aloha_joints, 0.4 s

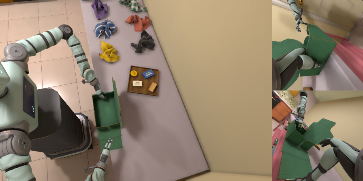R joints 23 84 -56 102 0 35 44, 411 -305 83, 31 45 -84, 48 69 55, 81, tips 12 -21 98, 18 100 98, 4 100 99. L joints 72 52 -103 107 6 -19 48, 448 79 27, 48 -6 -88, -7 99 -11, 3, tips 10 -46 102, 18 -60 104, 3 -63 104. Torso joints 320. Base. Camera 446 -418 1180, 19 37 -91, 96 -25 10
[1.253, 0.916, -1.797, 1.872, 0.100, -0.339, 0.836, 0.04, 0.010, -0.046, 0.102, 0.018, -0.060, 0.104, 0.003, -0.063, 0.104, 0.395, 1.473, -0.977, 1.773, 0.009, 0.607, 0.761, 1.00, 0.012, -0.021, 0.098, 0.018, 0.100, 0.098, 0.004, 0.100, 0.099, 0.320, 0.000, 0.000, 0.000]

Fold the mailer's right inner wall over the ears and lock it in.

[1.240, 0.910, -1.792, 1.863, 0.091, -0.339, 0.832, 0.00, 0.018, -0.074, 0.084, 0.017, -0.042, 0.098, 0.003, -0.052, 0.101, 0.358, 1.430, -0.970, 1.746, 0.015, 0.597, 0.720, 1.00, 0.013, -0.021, 0.098, 0.018, 0.099, 0.098, 0.004, 0.100, 0.099, 0.320, 0.000, 0.000, 0.000]
